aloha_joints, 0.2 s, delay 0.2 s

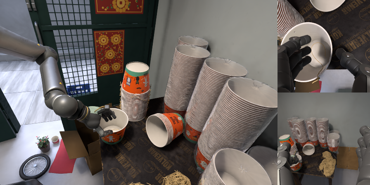R joints 51 23 -3 144 -84 -20 -161, 465 -12 644, 56 82 -7, 83 -56 0, 126, tips 0 -75 145, 23 74 147, 0 74 147, -23 74 147. L joints -17 54 -17 123 32 -90 129, 426 485 168, 33 58 -74, 58 -75 -32, 47, tips 0 33 145, 23 -32 147, 0 -32 147, -23 -32 146. Torso joints 792. Camera 738 102 716, -35 73 -59, 87 48 8
[-0.290, 0.948, -0.300, 2.154, 0.555, -1.566, 2.246, 0.37, 0.000, 0.033, 0.145, 0.023, -0.032, 0.147, 0.000, -0.032, 0.147, -0.023, -0.032, 0.146, 0.888, 0.400, -0.047, 2.515, -1.462, -0.356, -2.812, 1.00, 0.000, -0.075, 0.145, 0.023, 0.074, 0.147, 0.000, 0.074, 0.147, -0.023, 0.074, 0.147, 0.792]

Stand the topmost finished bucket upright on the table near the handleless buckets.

[-0.171, 1.024, -0.511, 2.138, 0.885, -1.589, 2.064, 0.66, 0.000, 0.053, 0.145, 0.023, -0.051, 0.147, 0.000, -0.051, 0.147, -0.023, -0.051, 0.147, 0.894, 0.401, -0.049, 2.514, -1.464, -0.355, -2.807, 1.00, 0.000, -0.075, 0.145, 0.023, 0.074, 0.147, 0.000, 0.074, 0.147, -0.023, 0.074, 0.147, 0.791]
